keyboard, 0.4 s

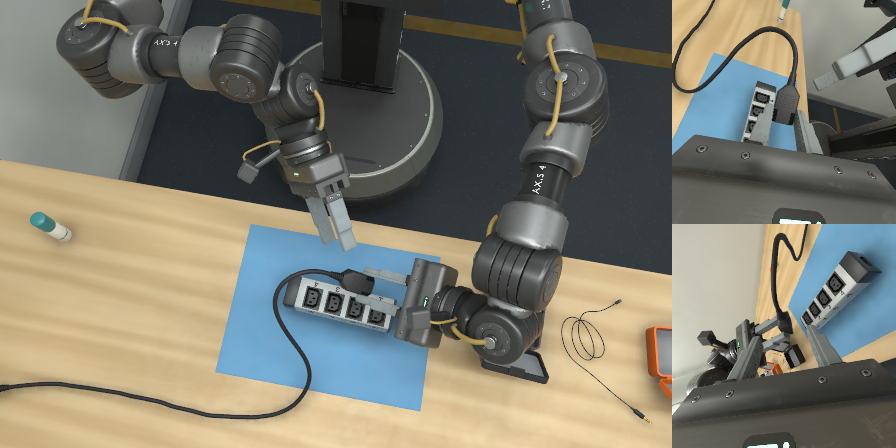R -3 774 224, 32 52 -79, -41 83 38, 62. L 45 811 161, -77 53 35, 28 -21 94, 29. Camera 955, 0 95 30, 100 0 0

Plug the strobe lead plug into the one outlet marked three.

R> d4 f7 s12 i1 e1 j1 x17 L> x9
